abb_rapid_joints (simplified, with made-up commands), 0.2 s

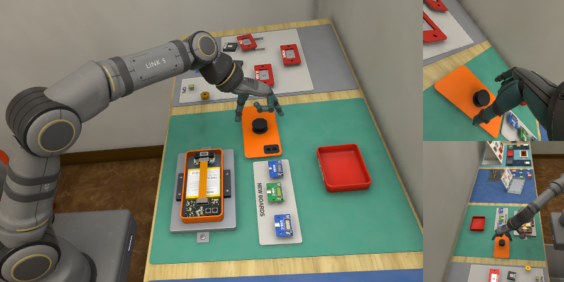R joints -33 25 12 78 -40 54 58, 507 305 48, 3 -5 -100, 100 2 3, 60, tips 12 -10 103, 13 89 104, 5 36 63. Torso joints 376. Camera 493 -332 611, -12 70 -70, 99 3 -14
MoveAbsJ [-33.1,24.8,11.9,78.5,-40.1,54.2,58.1], v10, fine, tool0;
g_MoveTo 59.7;
Set_thumb [12.5,-9.9,103.3];
Set_index [13.0,88.7,103.9];
Set_middle [5.3,36.2,62.7];
Set_torso [376.3];

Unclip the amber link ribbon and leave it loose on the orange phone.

MoveAbsJ [-31.9,19.7,11.9,84.4,-39.3,53.0,58.2], v150, fine, tool0;
g_MoveTo 41.8;
Set_thumb [13.1,4.3,96.4];
Set_index [13.0,77.2,100.1];
Set_middle [5.3,36.2,62.5];
